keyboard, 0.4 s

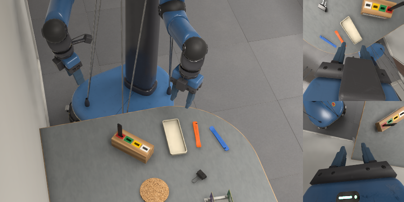R -209 1331 1123, 21 98 2, 61 -11 -79, 47. L 153 1354 1048, -11 98 -14, -84 -2 54, 47. Camera 1549, 3 79 61, 100 -4 0

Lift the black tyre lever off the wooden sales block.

R> d26 f6 s23 i2 e13 l8 L> r4 w8 k5 j4
